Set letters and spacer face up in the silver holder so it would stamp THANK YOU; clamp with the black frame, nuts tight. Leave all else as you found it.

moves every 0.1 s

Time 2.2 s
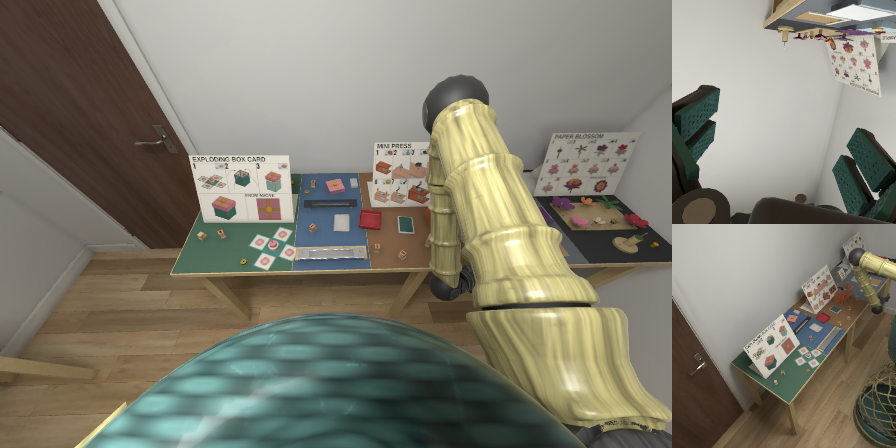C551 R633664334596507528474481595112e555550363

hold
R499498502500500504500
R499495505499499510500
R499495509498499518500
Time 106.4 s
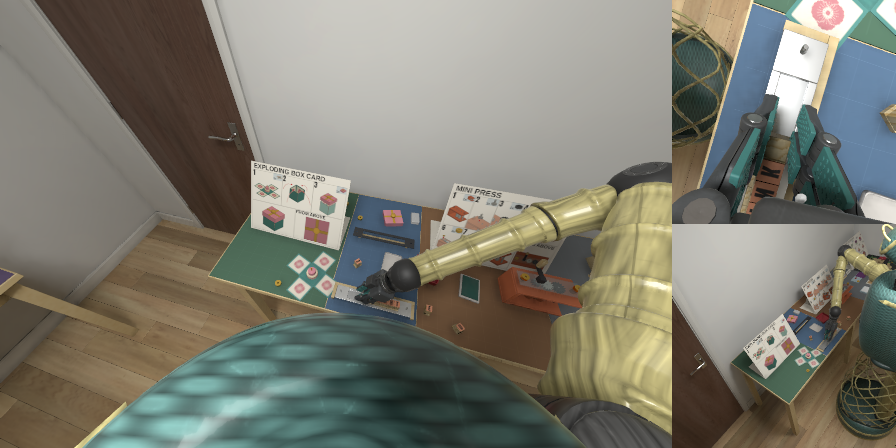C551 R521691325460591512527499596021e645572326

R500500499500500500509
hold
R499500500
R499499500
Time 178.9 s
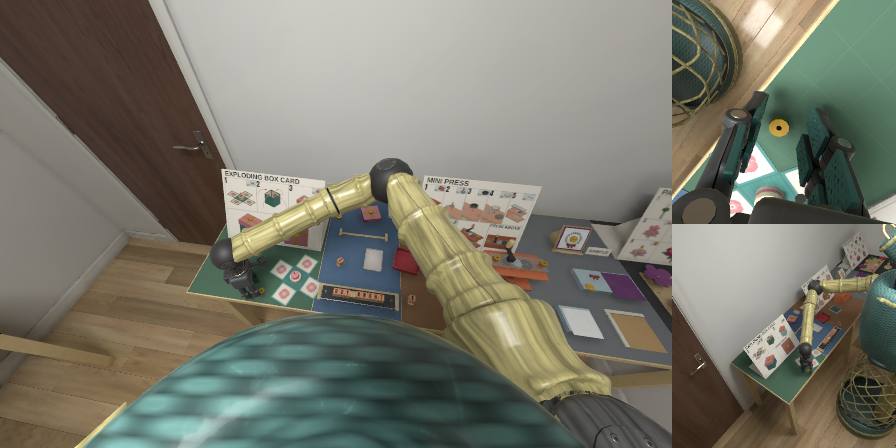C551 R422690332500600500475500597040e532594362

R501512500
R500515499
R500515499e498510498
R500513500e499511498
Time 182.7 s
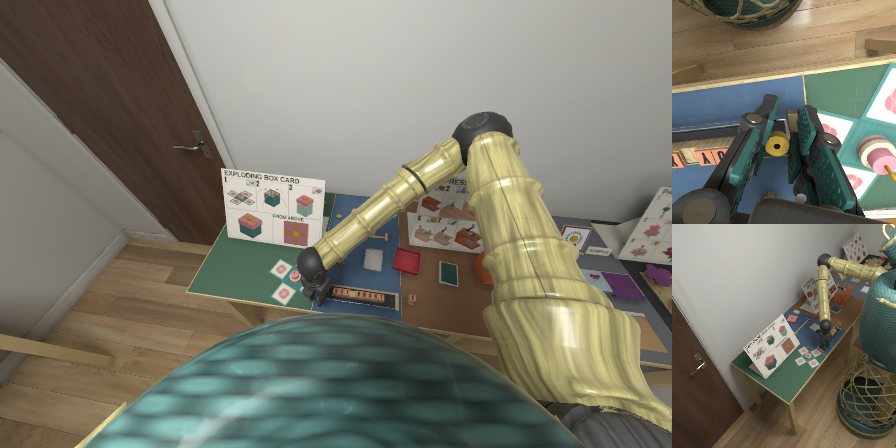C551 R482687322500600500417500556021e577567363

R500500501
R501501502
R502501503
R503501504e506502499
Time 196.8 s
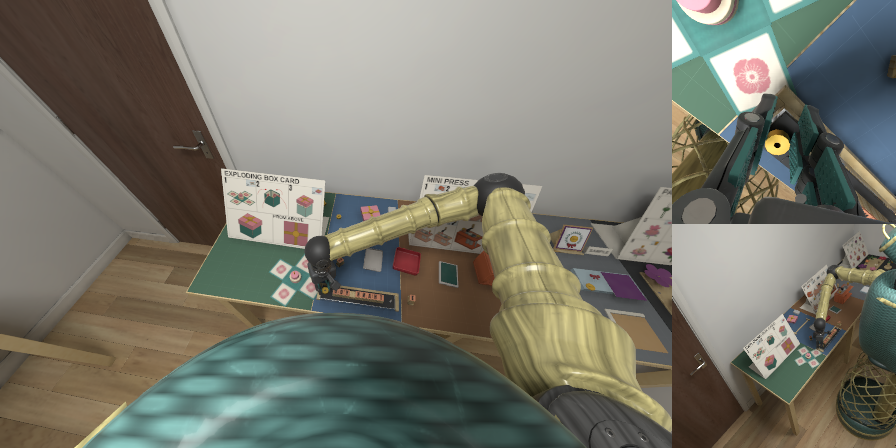C551 R485692334500600500593500538028e599599353

R493500496500456500500e484479510
R493500493500448500500e481478510
R495499492500445500500e481475510
R497499491500445500500e481475509
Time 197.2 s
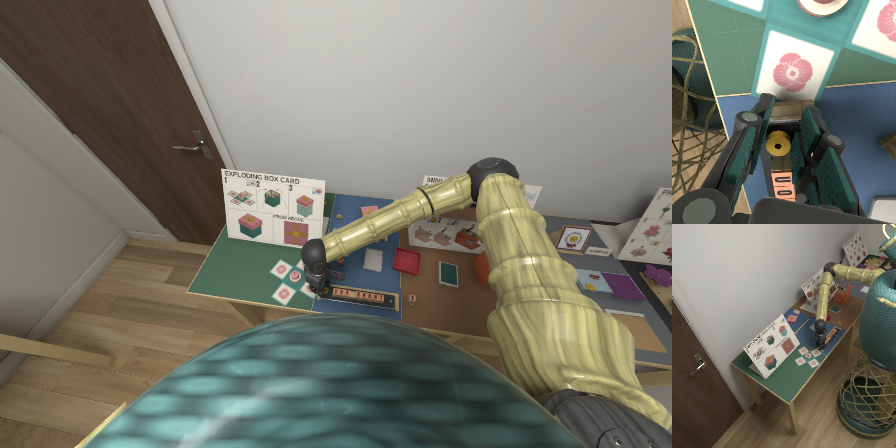C551 R483692332500600500543500590028e592590358

R498500491500445500500e481475508
R499500491500445500500e483475507
R502499491500446500500e484476505
R504499491500447499500e484475505
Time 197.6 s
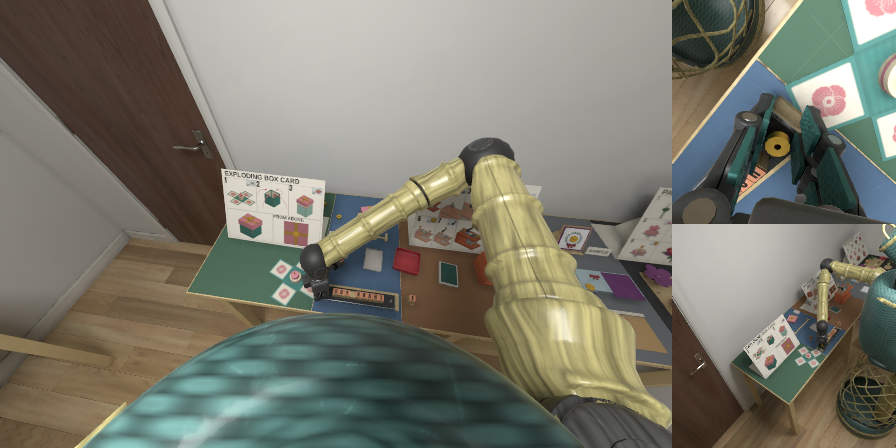C551 R483692328500600500462499592028e584579361

R505500493499452499500
R504500495499463500489e490482502
R500499500500493500500e501497501
R497499503500525500500
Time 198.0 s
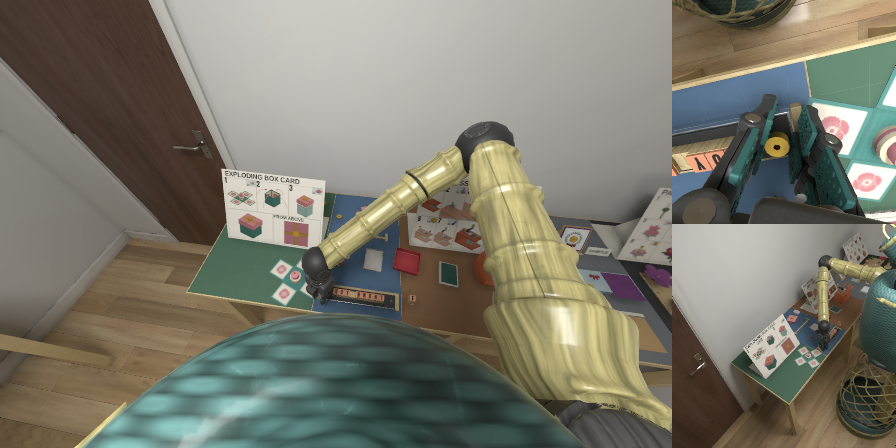C551 R484692326500600500424500565023e581572362

R495499506500544500500e513522497
R495499507500552500500e518529495
R497499509500555500493e517527494
R499499510501555500504e517526493
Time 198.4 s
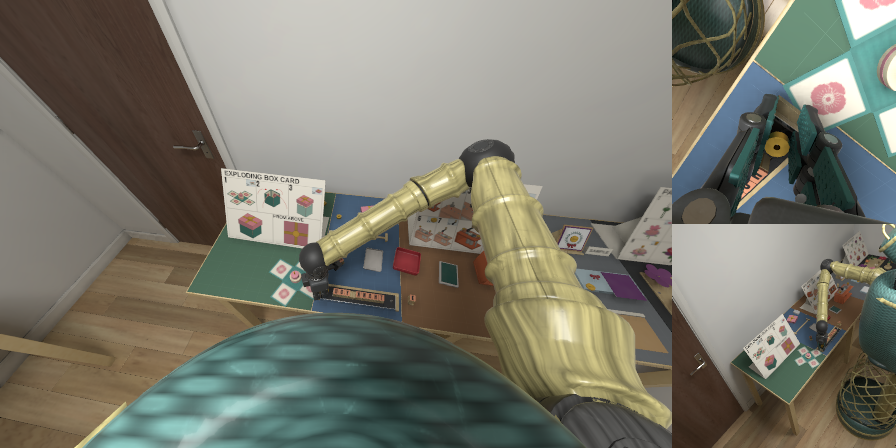C551 R482692329500600500488501599022e586582360

R501499509501555500500e518525492
R503499508501555500500e517522492
R505500508500555500500e518522491
R506499507500553500500e518522490
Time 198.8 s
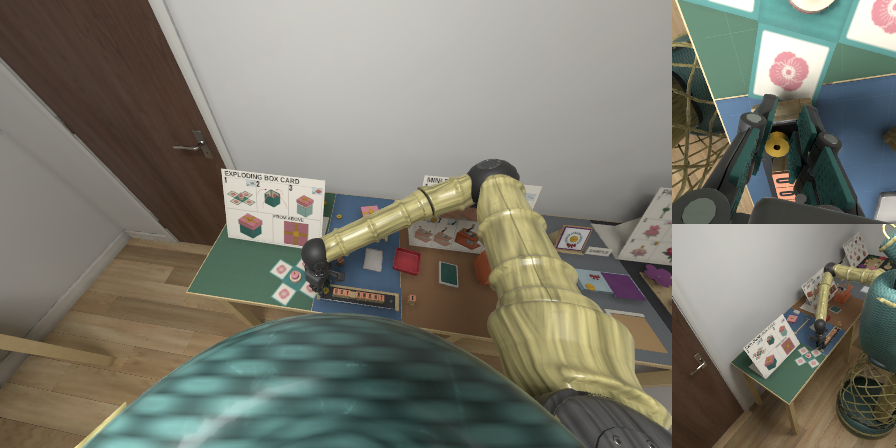C551 R483692333500600500565500576022e594593356

R506499505500548500500e516520490
R505499502500537500510e511515492
R500499500500507500505e501502499
R495499497500475499500e490491506
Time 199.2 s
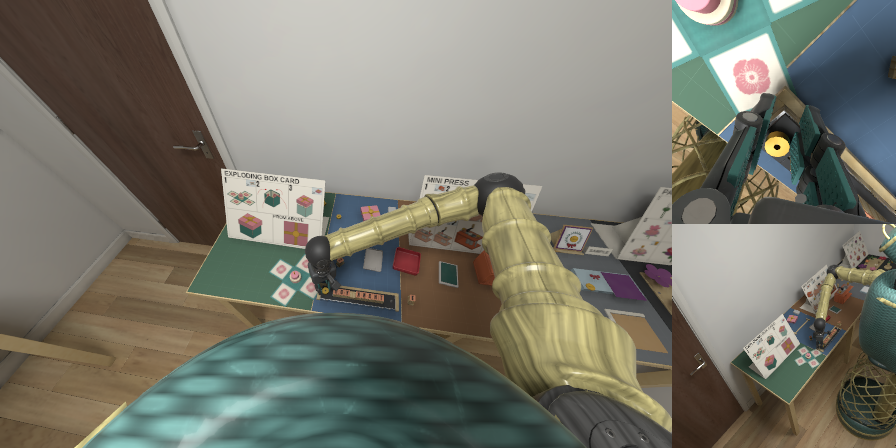C551 R485692335500600500593500538030e599599353

R493500496500456499500e484481510
R493500493500448500500e482478510
R495499493500446500500e482476510
R497499491500445500500e483476509
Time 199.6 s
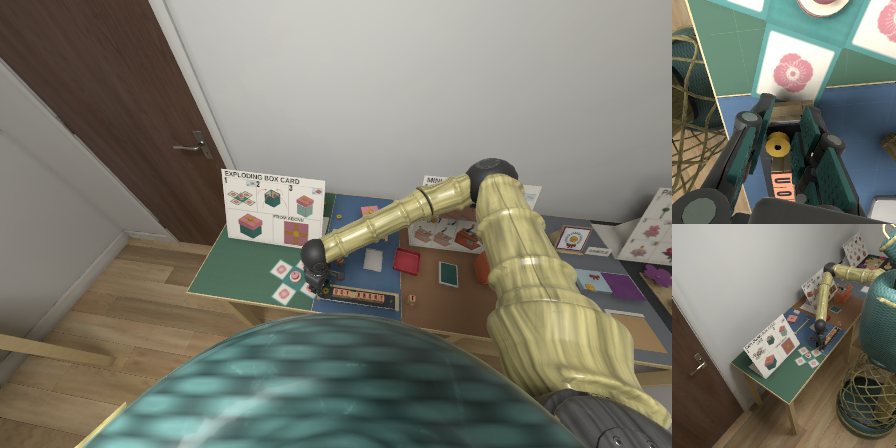C551 R483692332500600500543500590028e591590358

R498500491500445500500e483475508
R500500491499446500500e482473507
R502499490499445500500e485473506
R504499491500446500500e485473505
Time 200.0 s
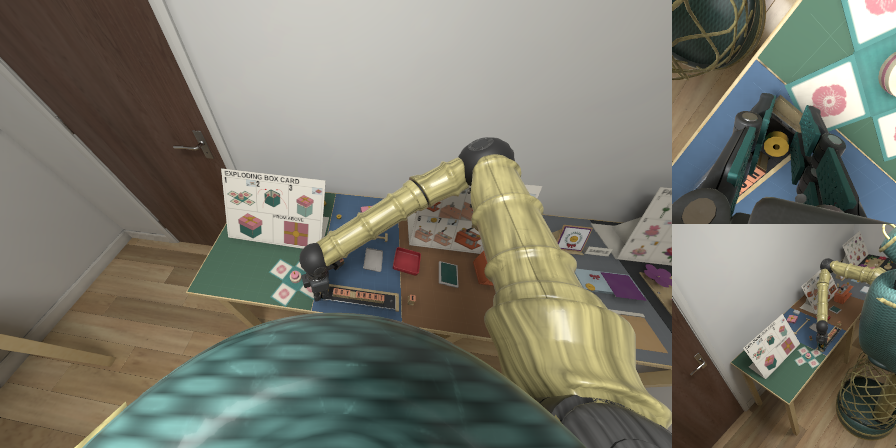C551 R483692328500600500462500593028e584579361

R505499494500452500500e486475504
R505500495500460500500e489481502
R503500497500476500500e494489501
hold
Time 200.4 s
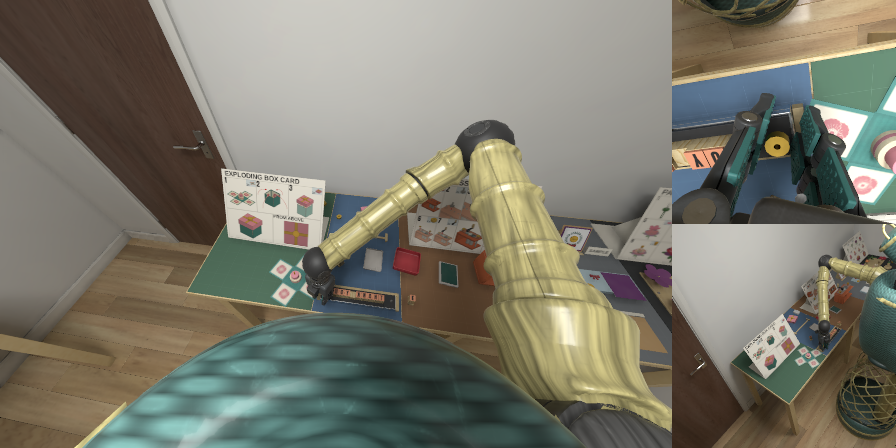C551 R484692326500600500419500558028e580570362

hold
hold
R497500502500517500489e504509500
R495500504500535500500e509518498
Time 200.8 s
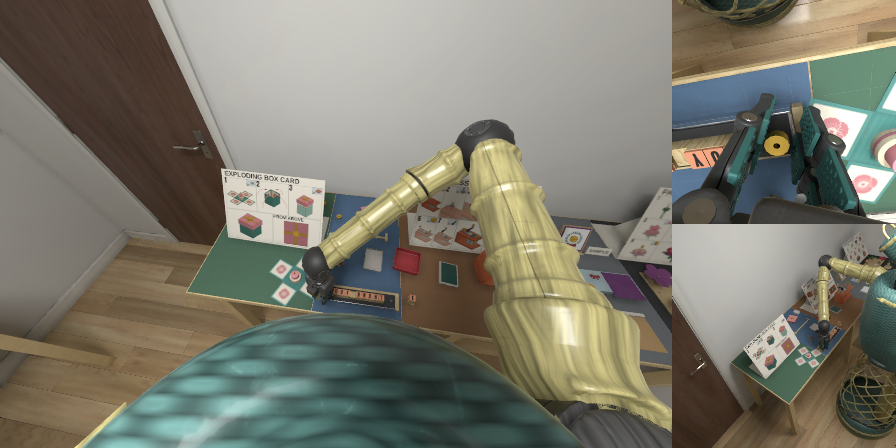C551 R484692326500600500423500564023e581572362

R495500506500546500500e514523497
R496500507500552500500e515528495
R497500509500554500493e516527494
R499500509500555500500e516526493
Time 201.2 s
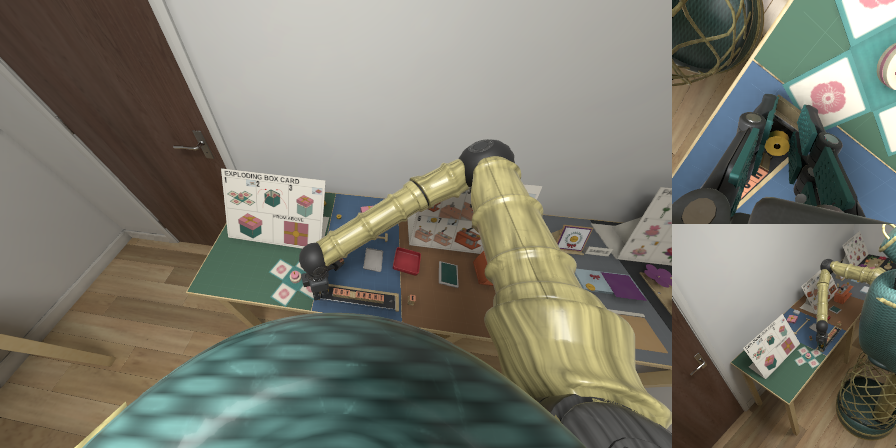C551 R482692329500600500488500599023e586583360

R501500509500555500500e518525492
R502500508501555500500e518524492
R504500508501555500500e519526490
R506500507501554500500e519525489
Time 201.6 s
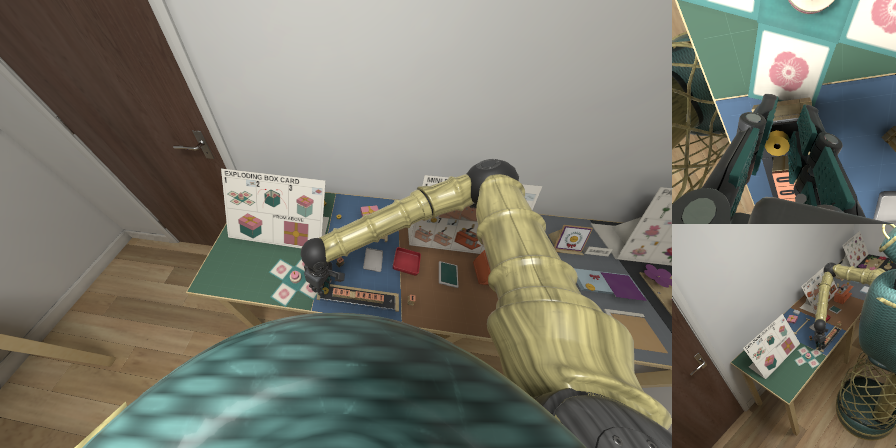C551 R483692333500600500565500576023e594594356

R507500505500549500500e517522489
R505500503500537500510e511516492
R500500500500506500504e501502499
R496500498500475500500
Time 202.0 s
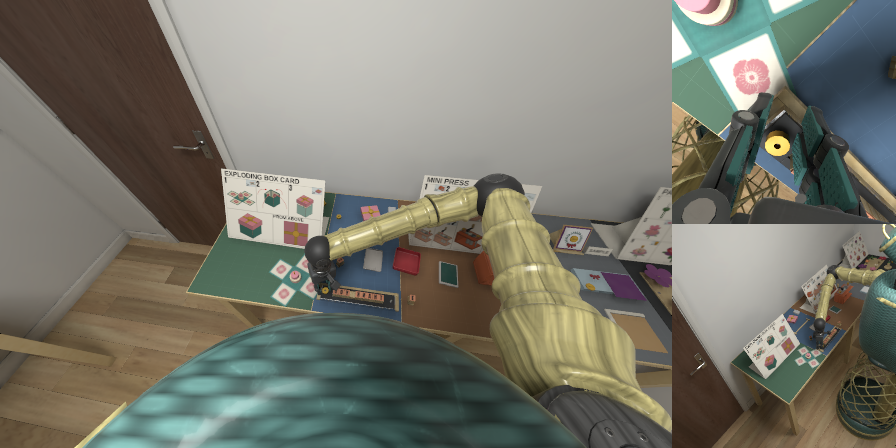C551 R485692334500600500593500538028e599600353

R493500496500457500500e484480510
R493500493500448500500e482480510
R495499492500445500500e482477510
R497499492500445500500e481475509
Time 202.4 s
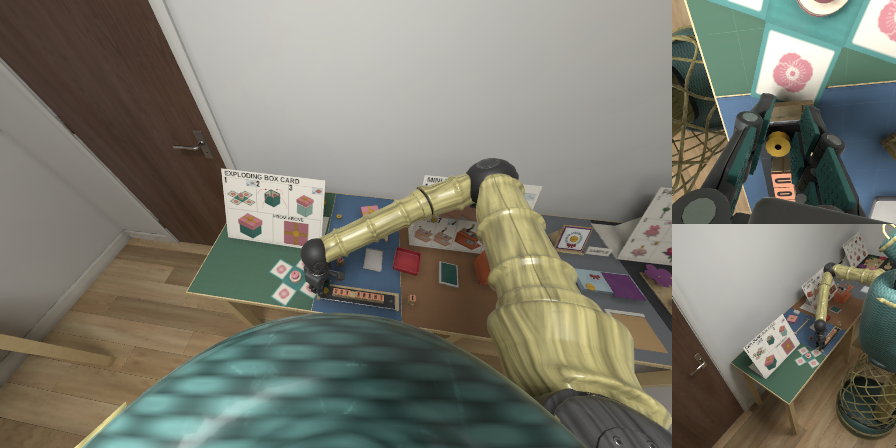C551 R483692332500600500543500590027e592590358

R498499491500445500500e483475508
R499499490500445500500e482475507
R502500490500445500500e483474506
R504500492500446500500e484473505
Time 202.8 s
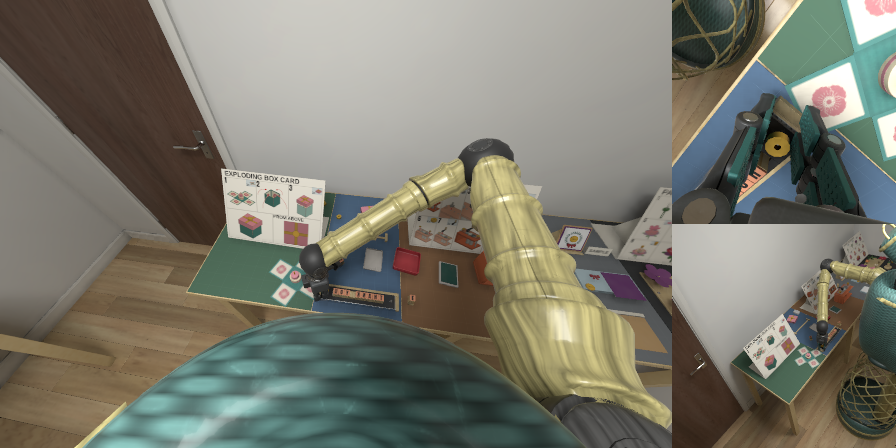C551 R482692328500600500472500596027e584579361

R505500493499452500500e486475504
R504499495499463500489e492482502
R500498499500494500500e499496501
R497500503500525500500e505514498
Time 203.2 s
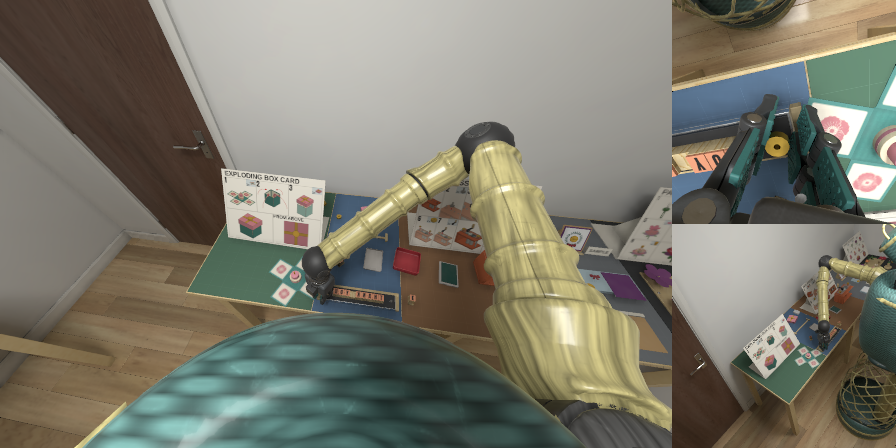C551 R484692326500600500425500566022e581572362

R495500506500544500500e512522497
R496500508500552500500e516527495
R497500509500555500500e517527494
R499500509500555500500e517526493
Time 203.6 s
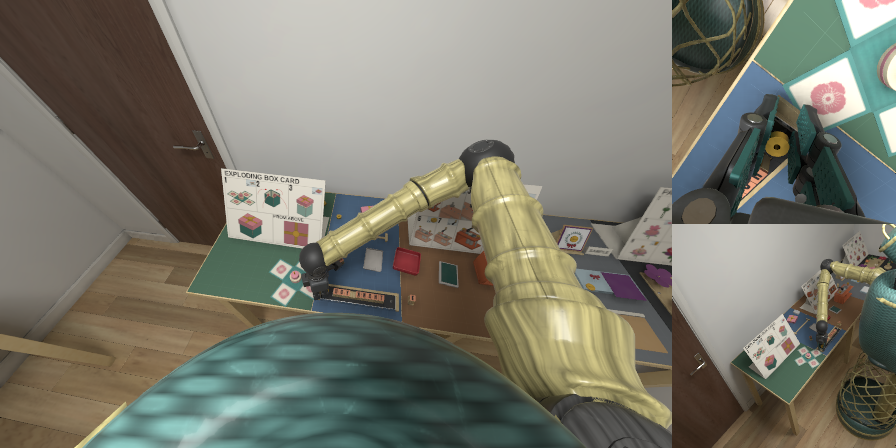C551 R482692329500600500488500599021e586583360

R501500509501555500500e518526492
R502499509501555500500e519526491
R504500508500555500500e519525490
R506499507501554500500e518522490
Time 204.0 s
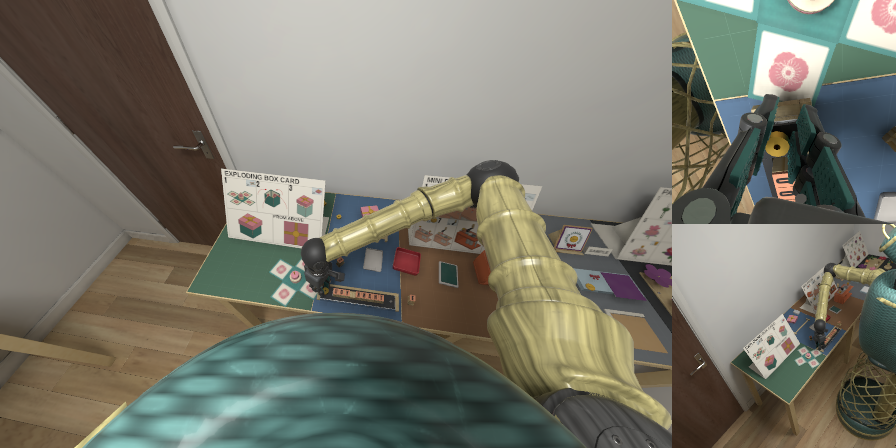C551 R483692333500600499566500575021e594594356

R506499505501548500500e517520490
R505500502500537500510e512516492
R501500500500507500506e502501499
R496499498500475500500e491488506
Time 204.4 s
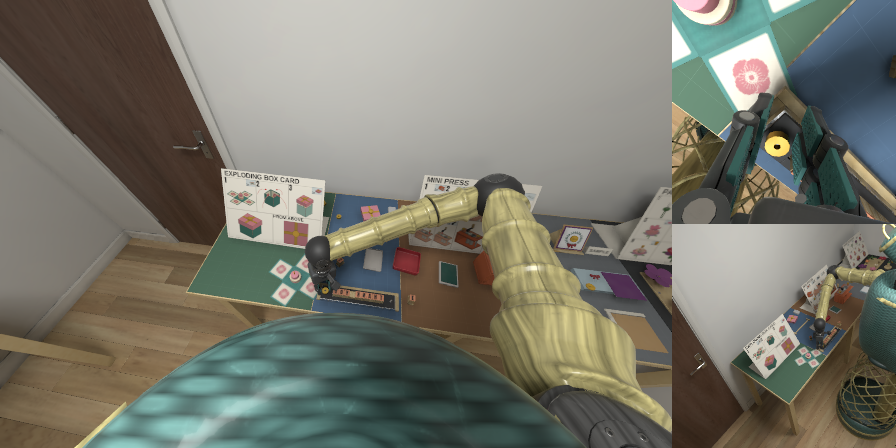C551 R485692335500600500593500537031e599600353

R493499496500456500500e484482509
R493500493500448500500e481479510
R495499493500446500500e480476510
R496500491500445500500e480474510
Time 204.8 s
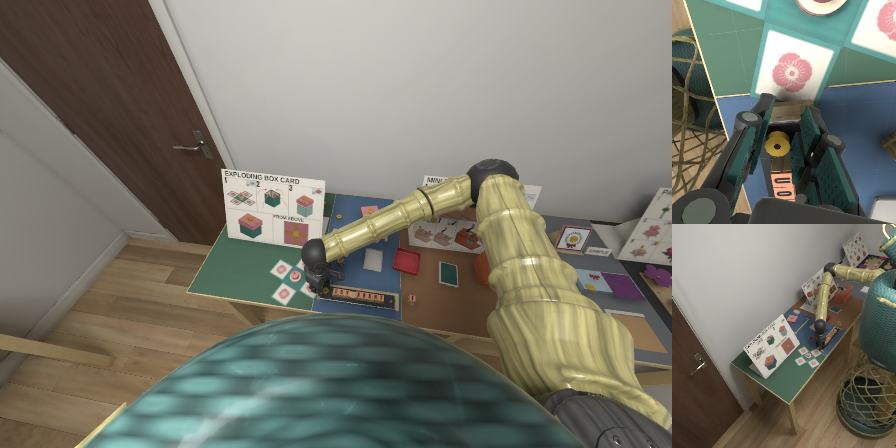C551 R483692332500600500544500590027e592591357

R498500490500445500500e483473509
R500499490500445500500e484475507
R502499491500445500500e485474506
R504499492500446500500e485473505
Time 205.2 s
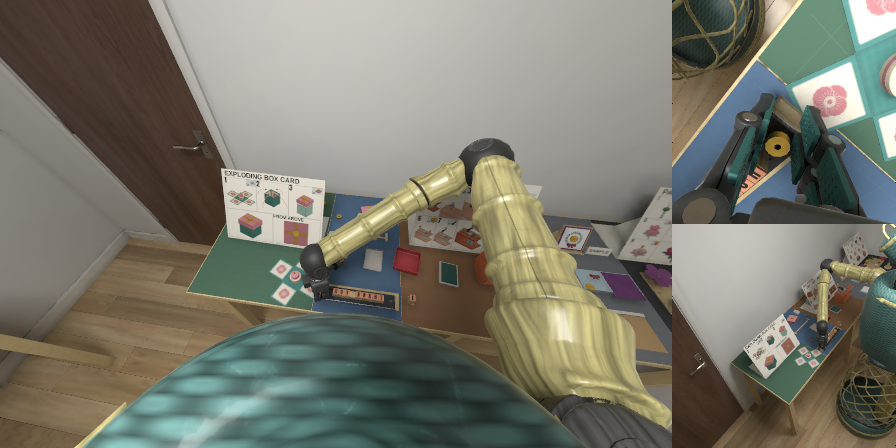C551 R483692328500600500462500593027e584579361

R504499493500452500500e488475504
R504500495499461499500
R503500498499477499500e494487502
R501500499500492500500
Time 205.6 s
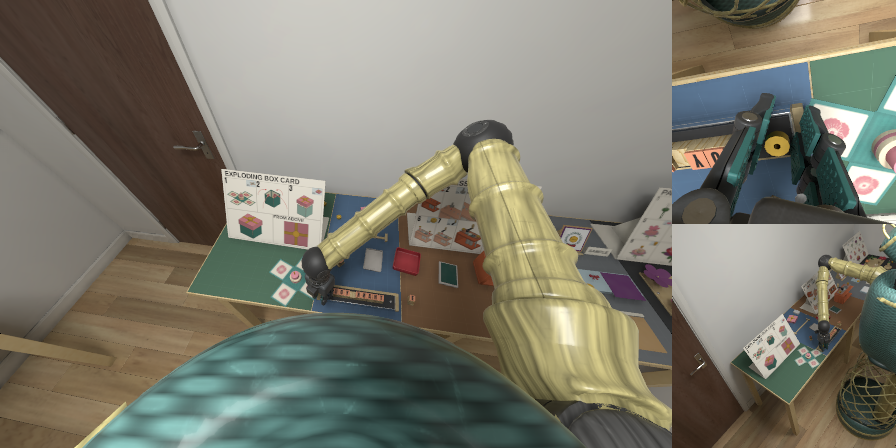C551 R484693326501600500418501557027e580571362

hold
hold
R497499502500517500489
R495499504500535500500e511517498
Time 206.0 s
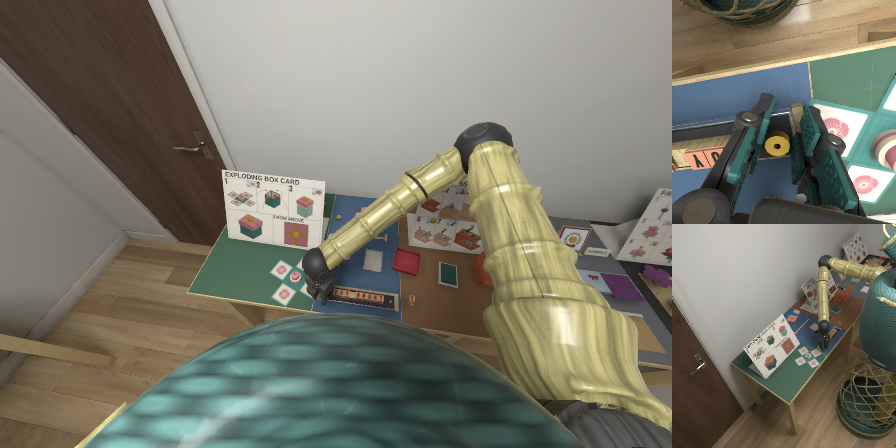C551 R484693326500600500423500564026e580573362

R495500506500546500500e515526496
R496501507500552500500e516528495
R497501509500555500500e518527494
R499500509500555500492e518528492
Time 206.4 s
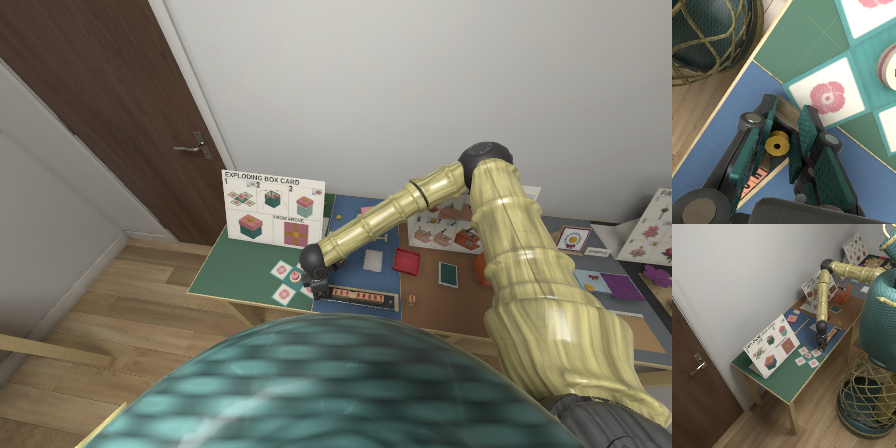C551 R482693329500600500488500599023e586584360

R501500509501555500500e518525492
R503500508501555500500e518525491
R504500508501555500500e519525490
R506500507500554500500e520523489
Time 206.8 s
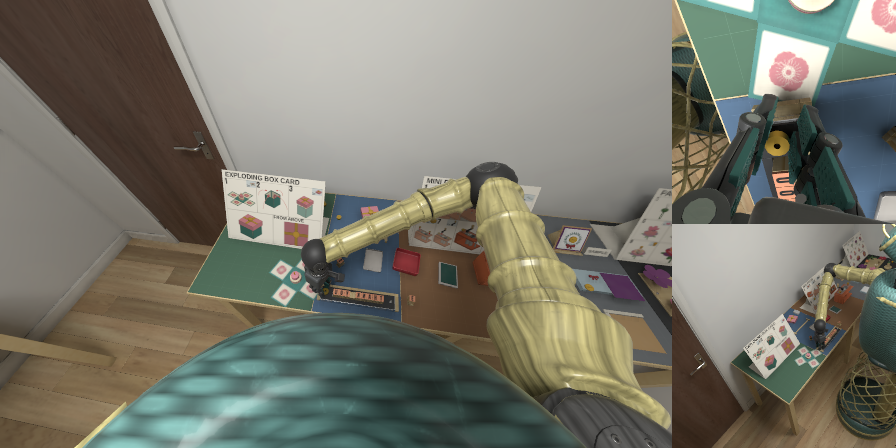C551 R483693333500600500566500576023e594595356

R506500505500548500500e518522489
R505500503501537500510e513518491
R501500500501507500504e500502499
R496500497500475500500e491489506
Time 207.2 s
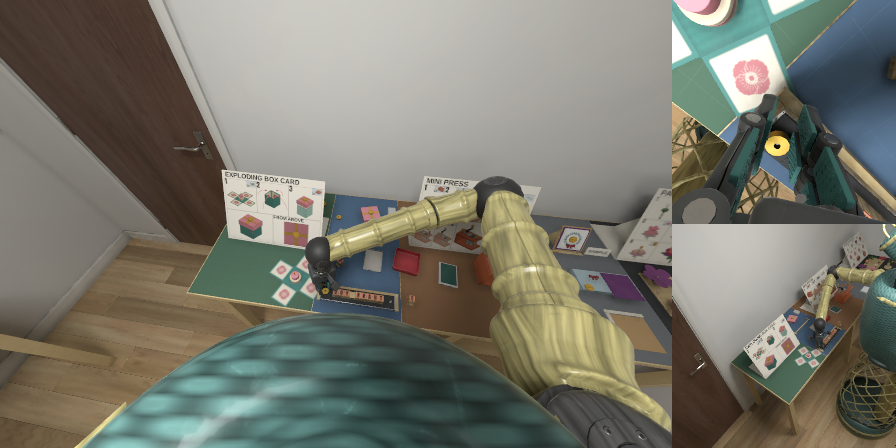C551 R485693335500600500593500538023e599601353

R493500495500456500500e484480510
R493500493500448500500e481477511
R494500492500445500500e480475511
R496500491500445500500e481474510
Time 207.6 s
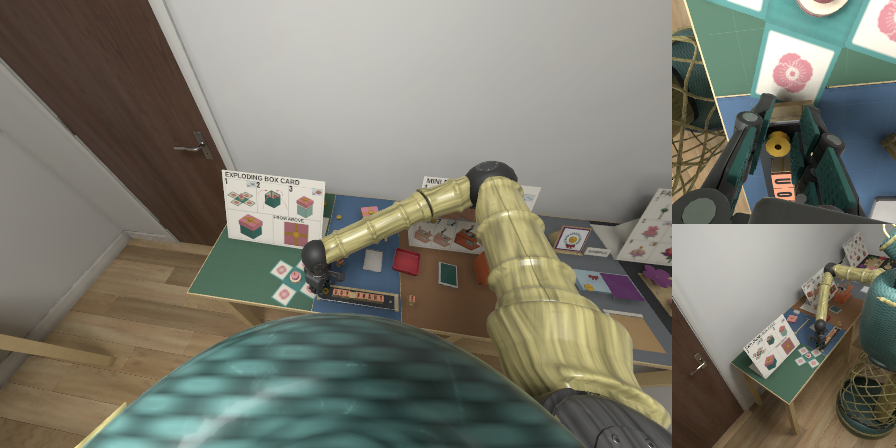C551 R483694332500600500543500590027e592592357

R498499491500445500500e482476508
R500499491500445500500e482475507
R502500491500445500500e484472507
R504499491500446500500e484474505
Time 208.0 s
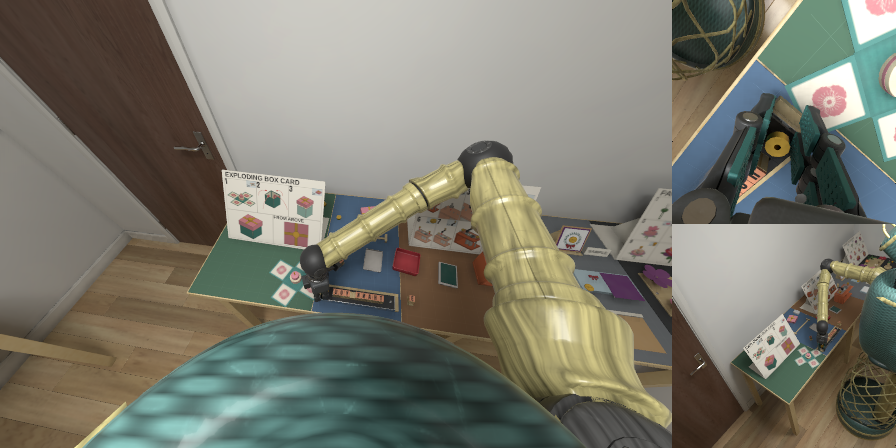C551 R482694328500600500462499593027e584580361

R505499493500452499500e486477504
R504499496499463499489e488480504
R501500500499494500500e497496500
R497500503500525500500e508514498
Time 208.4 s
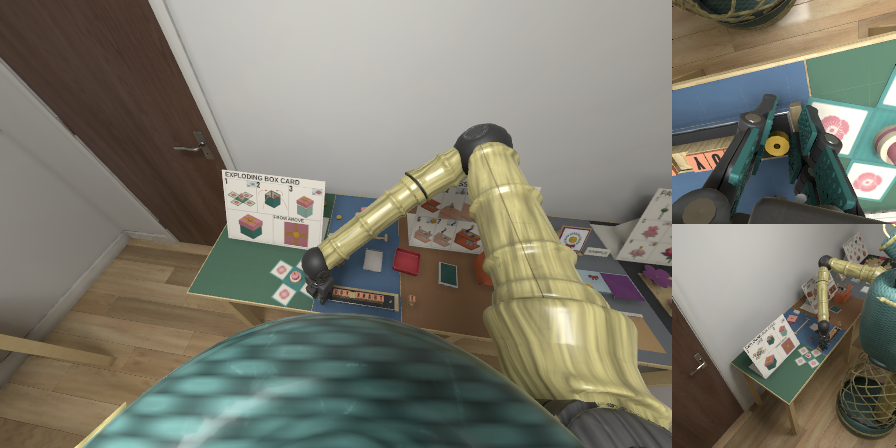C551 R484693326500600500425500566022e581573362

R495500505500544500500
R496500507500552500500e517527495
R497500509500555500500e519530493
R499500509500555500500e519529492
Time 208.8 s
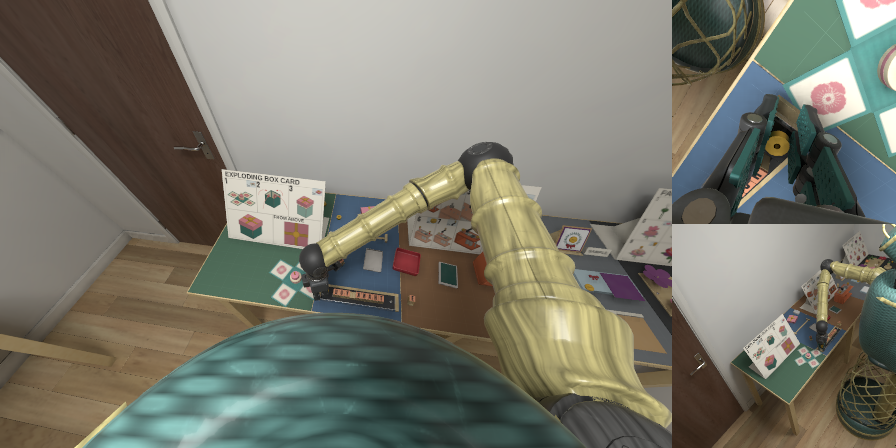C551 R482693329501600500488500599021e587584360

R501500509501555501500e518526491
R502500509501555500500e518525491
R504500508501555500500e518524490
R506500507501554500500e519524489
